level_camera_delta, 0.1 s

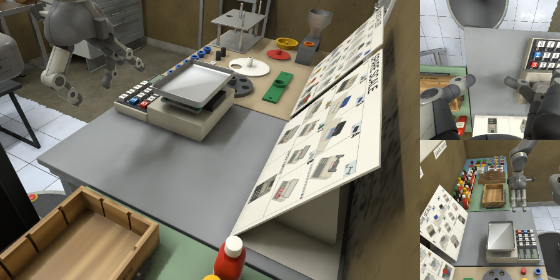R -224 305 520, 0 100 0, 45 0 89, 60, tips 0 -43 167, 30 125 157, 0 41 169, -30 125 157. Camera 470, 4 63 78, 100 -7 0

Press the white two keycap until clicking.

done
